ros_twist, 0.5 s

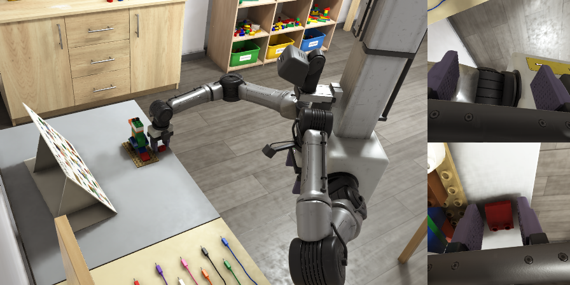R 591 -330 22, 0 0 -100, -80 -59 0, 45. L 200 222 427, 1 1 -100, 1 -100 -1, 94. Base. Camera 526 1004 1182, -9 -76 -64, -99 2 11

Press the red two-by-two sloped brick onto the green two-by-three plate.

right_twist: {linear: {x: -0.001, y: -0.001, z: -0.004}, angular: {x: 0.00, y: 0.00, z: 0.00}}
right_gripper: {position: 0.000}
left_twist: {linear: {x: 0.000, y: 0.000, z: 0.000}, angular: {x: 0.00, y: 0.00, z: 0.00}}
left_gripper: {position: 0.094}
cmd_vel: {linear: {x: 0.000, y: 0.000}, angular: {z: 0.000}}
